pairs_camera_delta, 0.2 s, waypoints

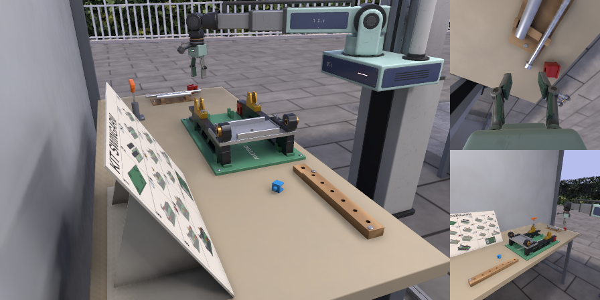R -120 -345 1531, 2 91 42, -75 -26 61, 51. Base. Camera 1237, -3 -90 -43

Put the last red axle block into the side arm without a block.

position x=-30 y=-8 z=+53 rotation rx=+0.1 ry=+5.0 rz=+2.3 | base forward=+0 left=+0 turn_left=+0.0
